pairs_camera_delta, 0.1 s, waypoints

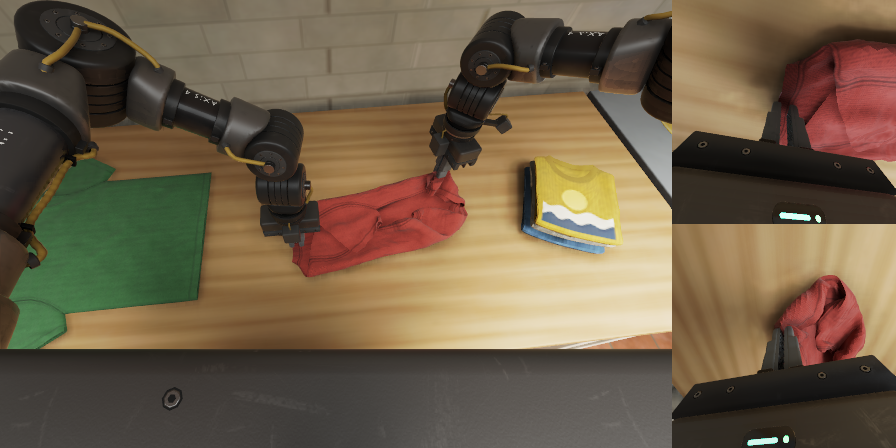R 239 -121 722, 0 49 87, 30 83 -47, 3. L -88 37 705, 0 50 87, 99 -9 5, 10. Base. Head 0 60. Camera 644, 0 -50 -87

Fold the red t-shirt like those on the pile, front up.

R: position x=+0 y=+0 z=+0 rotation rx=+0.1 ry=+0.0 rz=-0.3 grip=-1 | L: position x=+0 y=-3 z=-5 rotation rx=+0.0 ry=+1.2 rz=+2.2 | base forward=+0 left=+0 turn_left=+0.1 | head pan=-0.2 tilt=-0.1
